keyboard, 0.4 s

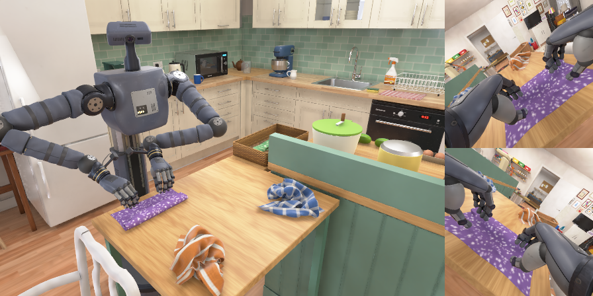R -357 635 961, 39 92 -9, 78 -38 -50, 29, tips 15 25 125, 21 68 125, 4 69 125, -12 69 122, -28 71 109. L -267 635 1052, 9 92 -39, -51 38 77, 28, tips 15 -25 124, 21 -68 125, 4 -68 126, -13 -69 122, -27 -71 109. Base. Camera 679, -1 40 92, 100 2 0

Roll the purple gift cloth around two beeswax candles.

R> d11 s9 k2 l3 L> d10 s10 k3 l2 x1
